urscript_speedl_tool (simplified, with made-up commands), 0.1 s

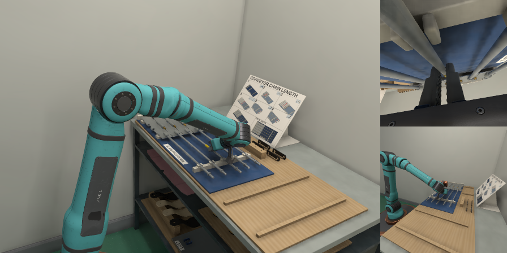R 145 654 1246, -38 65 66, -86 0 -50, 9. Camera 705, 3 40 91, 100 -7 0

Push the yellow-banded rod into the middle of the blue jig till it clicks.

speedl(in_tool([-0.024, 0.000, 0.031, 0.00, 0.00, 0.00]), a=5)
rq_move(255)
